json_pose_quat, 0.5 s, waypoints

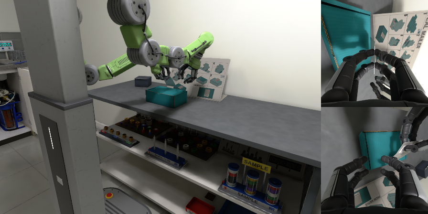R 584 -134 164, -13 42 -90, 9 91 41, 30, tips 19 -23 146, 18 23 147, -18 23 147, -18 -23 146. L 545 -23 176, 77 0 -64, 64 -1 77, 0, tips 18 5 145, 18 -6 145, -18 -5 145, -18 6 145. Base. Camera -468 -758 421, 75 57 -34, 61 -79 0
{"right": {"position": [0.584, -0.134, 0.164], "rotation": [0.072, -0.031, -0.973, -0.215], "gripper": 0.030, "thumb": [0.019, -0.023, 0.146], "index": [0.018, 0.023, 0.147], "middle": [-0.018, 0.023, 0.147], "ring": [-0.018, -0.023, 0.146]}, "left": {"position": [0.545, -0.023, 0.176], "rotation": [0.299, 0.645, 0.635, 0.301], "gripper": 0.000, "thumb": [0.018, 0.005, 0.145], "index": [0.018, -0.006, 0.145], "middle": [-0.018, -0.005, 0.145], "ring": [-0.018, 0.006, 0.145]}, "base": [0.000, 0.000, 0.000]}

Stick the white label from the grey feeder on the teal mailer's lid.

{"right": {"ring": [-0.018, -0.023, 0.147]}, "left": {"position": [0.541, -0.035, 0.176], "rotation": [0.304, 0.652, 0.629, 0.294], "thumb": [0.018, -0.010, 0.137], "index": [0.018, 0.013, 0.134], "middle": [-0.018, 0.013, 0.134], "ring": [-0.018, -0.016, 0.132]}}
